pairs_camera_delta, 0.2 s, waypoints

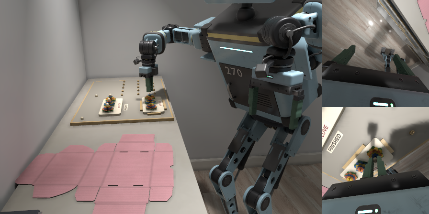R -57 -91 1502, 3 94 33, 46 -31 84, 12. L 280 24 748, 2 94 33, -55 -26 79, 110. Base. Camera 491, -2 -94 -33

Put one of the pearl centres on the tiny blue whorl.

R: position x=+0 y=+8 z=+3 grip=-12 | base forward=+0 left=+0 turn_left=+0.0
